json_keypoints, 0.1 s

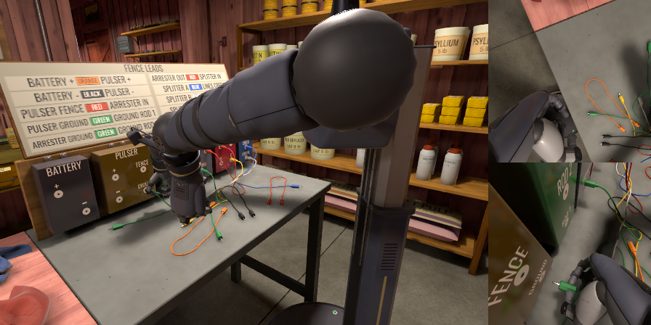R 630 -107 61, 61 8 -79, -55 -67 -49, 1, tips 17 34 106, 19 56 108, 7 45 63, -10 42 56, -22 42 51. L 408 190 193, -27 -83 -48, -28 -41 87, 17, tips 17 -25 107, 17 -69 108, 7 -44 75, -10 -41 66, -21 -39 59. Base. Camera 294 769 471, 2 -95 -31, -100 -1 -2
{"right": {"points": [557.5, -117.0, 155.9, 636.0, -99.8, 66.2, 624.3, -114.1, 55.7], "thumb": [16.9, 34.3, 106.1], "index": [18.8, 56.4, 107.7], "middle": [6.7, 44.8, 62.9], "ring": [-9.8, 42.2, 56.0], "little": [-22.1, 42.0, 50.7]}, "left": {"points": [440.5, 290.1, 250.5, 402.9, 182.5, 208.6, 413.3, 197.6, 176.7], "thumb": [16.8, -24.5, 106.6], "index": [17.0, -69.1, 107.6], "middle": [6.6, -43.7, 74.6], "ring": [-9.9, -40.7, 65.7], "little": [-21.0, -39.4, 59.1]}, "base": [0.0, 0.0, 0.000]}

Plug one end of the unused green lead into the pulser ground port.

{"right": {"points": [558.7, -119.0, 155.5, 637.7, -103.1, 66.0, 626.6, -116.4, 56.0], "thumb": [19.7, 55.1, 93.8], "index": [22.8, 36.8, 94.4], "middle": [6.7, 44.8, 62.8], "ring": [-10.0, 42.1, 55.8], "little": [-21.7, 42.0, 50.6]}, "left": {"points": [440.3, 290.0, 250.7, 402.7, 182.5, 208.7, 413.1, 197.5, 176.9], "thumb": [16.8, -24.7, 106.6], "index": [16.8, -69.0, 107.6], "middle": [6.6, -43.7, 74.7], "ring": [-9.9, -40.7, 65.8], "little": [-21.3, -39.5, 58.6]}}
